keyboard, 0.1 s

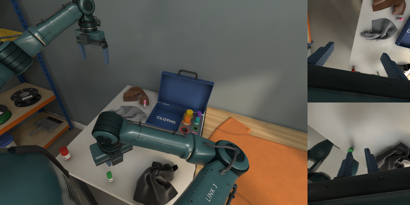R -110 480 265, -8 98 16, 86 -1 51, 28. L -251 295 647, 0 100 0, 94 0 -35, 110. Base. Camera 605, 3 64 77, 100 -5 0

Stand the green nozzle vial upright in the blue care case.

R> a6 f8 s4 q1
